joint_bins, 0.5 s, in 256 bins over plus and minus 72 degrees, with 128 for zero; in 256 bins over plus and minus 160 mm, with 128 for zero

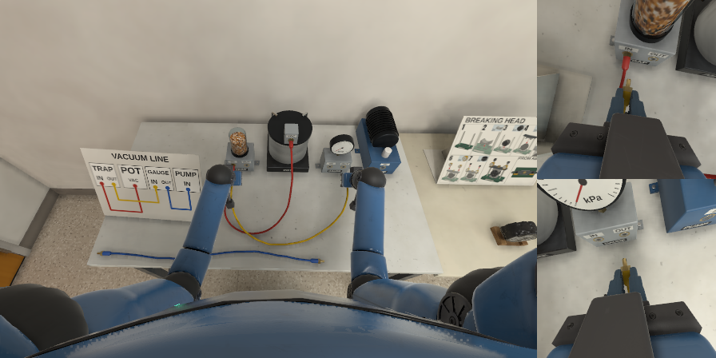R joints 15 4 91 6 -66 -13, 560 -319 87, 49 -3 -87, -6 -100 0, 14. L joints -13 7 87 -5 -66 11, 581 120 90, 49 -3 -87, -6 -100 0, 14. Torso joints 838. Base. Camera 97 -2 897, 51 -2 -86, -3 -100 0

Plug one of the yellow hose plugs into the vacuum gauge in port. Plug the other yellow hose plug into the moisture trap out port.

116 135 112 122 138 141 0 120 140 103 123 139 139 0 128 128 128 128
